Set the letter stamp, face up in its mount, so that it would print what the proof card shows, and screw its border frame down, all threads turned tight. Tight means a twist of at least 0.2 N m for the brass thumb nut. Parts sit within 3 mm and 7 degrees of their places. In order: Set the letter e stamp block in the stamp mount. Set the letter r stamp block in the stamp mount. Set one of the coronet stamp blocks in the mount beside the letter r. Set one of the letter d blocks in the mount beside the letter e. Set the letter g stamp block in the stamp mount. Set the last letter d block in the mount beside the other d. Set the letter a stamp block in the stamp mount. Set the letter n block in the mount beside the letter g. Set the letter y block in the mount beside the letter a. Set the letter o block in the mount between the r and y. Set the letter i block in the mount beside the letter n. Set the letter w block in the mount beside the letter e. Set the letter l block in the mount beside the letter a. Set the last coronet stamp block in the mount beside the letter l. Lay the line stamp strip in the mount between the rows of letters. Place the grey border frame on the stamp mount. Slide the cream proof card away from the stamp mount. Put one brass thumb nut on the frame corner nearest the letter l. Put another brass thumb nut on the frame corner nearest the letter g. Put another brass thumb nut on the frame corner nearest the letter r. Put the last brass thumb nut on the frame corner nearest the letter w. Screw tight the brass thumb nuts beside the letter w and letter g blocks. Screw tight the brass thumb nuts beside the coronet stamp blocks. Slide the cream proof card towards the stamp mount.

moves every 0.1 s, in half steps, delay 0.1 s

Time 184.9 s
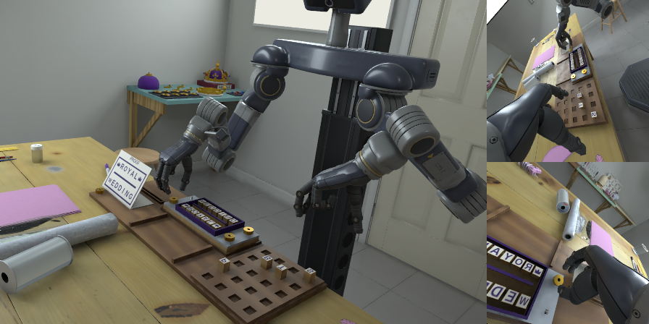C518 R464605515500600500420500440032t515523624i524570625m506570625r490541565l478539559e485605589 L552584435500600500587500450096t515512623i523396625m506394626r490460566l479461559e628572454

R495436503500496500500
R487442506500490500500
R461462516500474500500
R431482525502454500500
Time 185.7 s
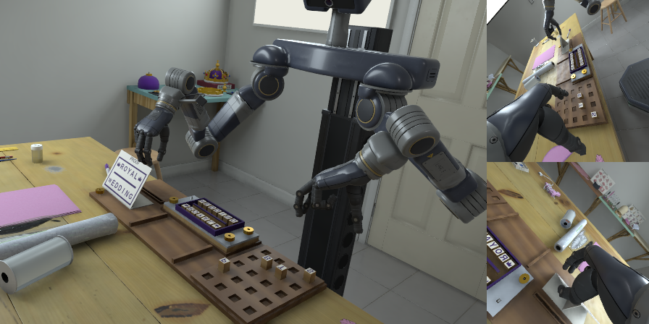C518 R442591521500600500458500409032t515523624i524570625m506570625r490540566l478539559e472594595 L552584435500600500587500450096t515512623i523396625m506394626r490460566l479461559e629571454

R403500534500436500500
R403500532498436500500
R409502531498440502500
R416504530500444502500
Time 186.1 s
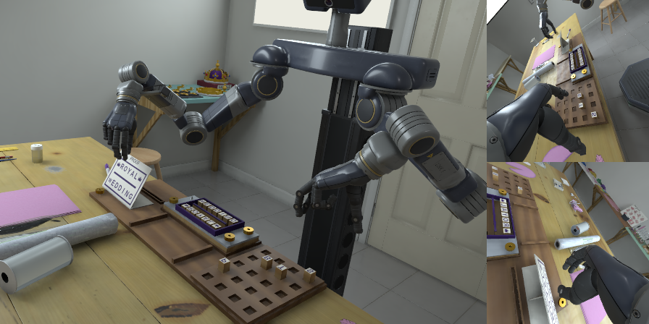C518 R421591528501600500505500400032t515523624i524570625m506570625r490540566l478539559e461581596 L552584435500600500587500450096t515512623i523396625m506394626r490460566l479461559e629571454

R431514525500452502500
R448528518500464502500
R472544511500480502500
R489550506500492502500
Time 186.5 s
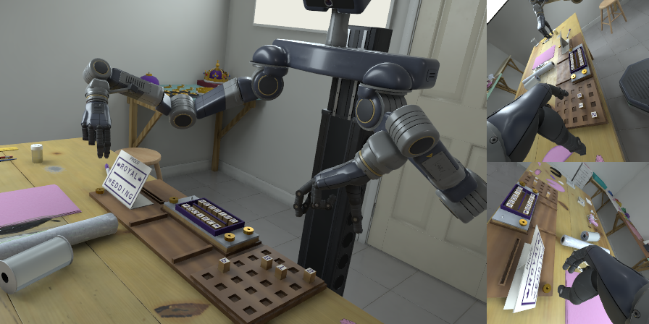C518 R407596533500600500536500407032t515523624i524570625m506570625r490540566l478539559e455571592 L552584435500600500587500450096t515512623i523396625m506394626r490460566l479461559e629571454

R499554504
R502552502
R502552502
R502550500
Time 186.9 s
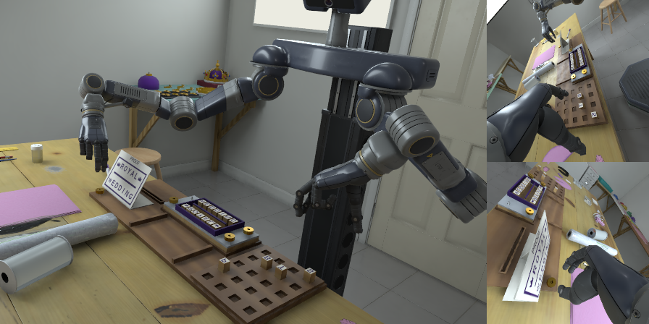C518 R406609533500600500538500407032t515523624i524570625m506570625r490540566l478539559e458575591 L552584435500600500587500450096t515512623i523396625m506394626r490460566l479461559e629571454

R502540500e504508503
R502526502
R502514502
hold
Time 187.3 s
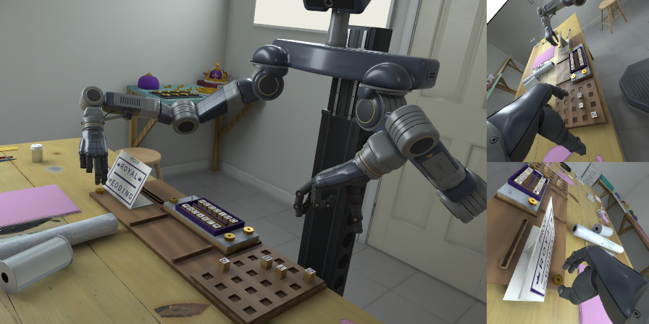C518 R406616533500600500538500407032t515523624i524570625m506570625r490540566l478539559e459577592 L552584435500600500587500450096t515512623i523396625m506394626r490460566l479461559e629571454

hold
hold
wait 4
R502506500 L496502510500494500500t500490502i500506501m500506500
R502518500 L489506516500486500500t500484502i500512501m500512500
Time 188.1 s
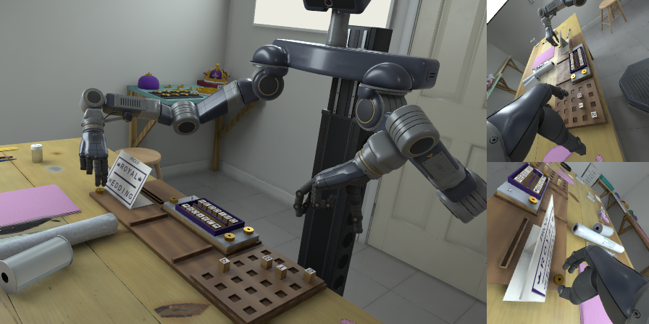C518 R406616533500600500538500407032t515523624i524570625m506570625r490540566l478539559e459577592 L552584435500600500587500451096t515512623i523396625m506394626r490460566l479461559e629572454

R502526500 L486506520500482502500t500485501
R502528502t500504500i500496500m500496500 L486506522500482502500t499490500m500511500
R502522502t500505500i500495500m500495500 L481512527500476502500t499492499i500506499m500512500
R502516502i500495500m500495500 L474516534500468500500t500489500i500509500m500512500e507522517
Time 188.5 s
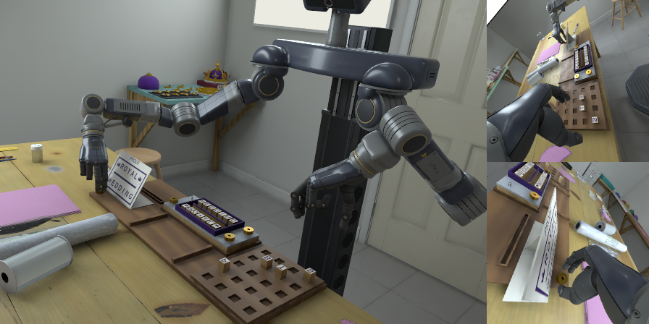C518 R406622533500600500538500407026t515526624i524567625m506567625r490540566l478539559e460579591 L548586440499600500594501466069t515494625i523409626m506410626r490460566l479461559e630576457

Rt500504500i500495500m500495500 L471518540500464502500t500489500i500510500m500512500e507522519
Rt500504500m500496500 L471518540500464502500t500489500i500510500m500512500
Rt500503499i500499499m500499499 L473520540500464502500t500491500i500510500m500512500
Rt501507498i499497499m500498499r500500498l501501498 L471520540500464502500t500491500i500512500m500506500
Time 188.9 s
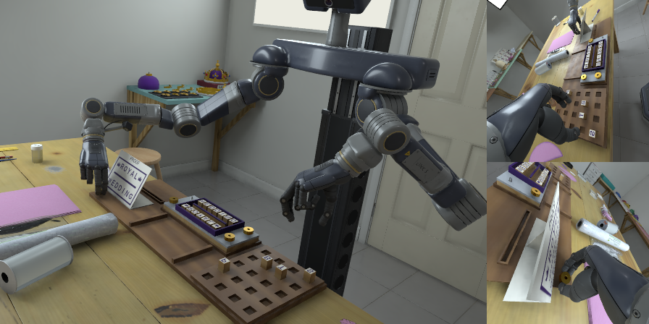C518 R406623533500600500538500407021t515528625i524564626m506564626r490540566l478539559e460579591 L542590448499600500599501489045t515482625i523420626m506424626r490460566l479461559e630581462

R502488500t501508497m500497498r500500497l501501497 L471520540502464502500t500498500i500506500m500506500
R502474500t501508498i499496499m500496499 L471520540502466502500t500497500i500506500
R502452502i500495499r500500497l501501498 L473522540500466502500t500496499i500503499m500504499
R502436502t500507499m500495499r500500497l501501498 L473520538498464502500t500498500m500501500e477518502
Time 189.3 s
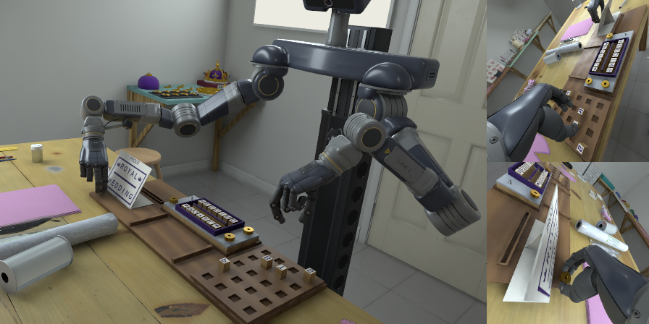C518 R406620533500600500538500407020t515529624i523564625m506565625r490540563l479540556e459578592 L536595456498600500599502516031t515477625i523430626m506431626r490460566l479461559e627587464

R502428500l500500498 L473520538500464502500e470516497
R502426500r500500497l500500498 L471520540500466502500e460520495
R504426501 L471522540500464502500e452520494
R508426499t501508498i499497499m499496498r500501497l500501498 L471522538498464502500e444520494
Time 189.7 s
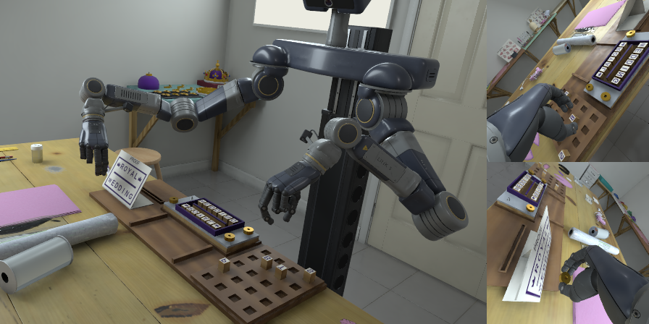C518 R406604533499600500538500407020t515529624i524563625m507564625r490540560l479540554e456572592 L529600464497600499591504541028t515475625i523432625m506432626r490460566l479461559e619591463

R531434497500496498500 L473520538498464502500e436520495
R558446496500490498500 L473520538500464502500e430520496
R583466492500486500500m500497499r500501498l500501498 L474522534500468502500
R597484490500484500500e519536521 L476522532498470502500
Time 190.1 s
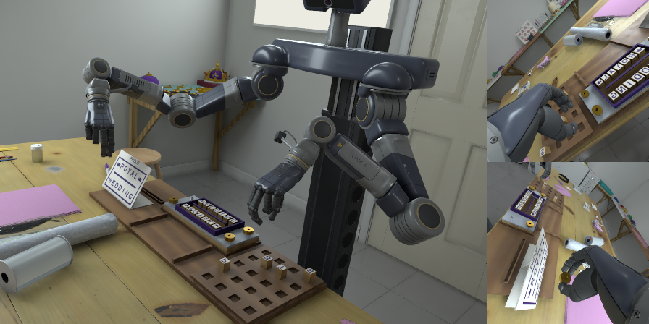C518 R415591532500600500542500409019t515529624i524563625m506564625r490541557l478541552e457574594 L522604473496600497577505564028t515475625i523432625m506432626r490460566l479461559e605595463

R605496490500484500500e516526537 L476524532498470500500
R607498490500484498500r499502499e513512545 L478522531500472500500
R607500490500484498500e507502544 L486518520500482502500
R608500488500482498500e506502534 L494512509498492502500
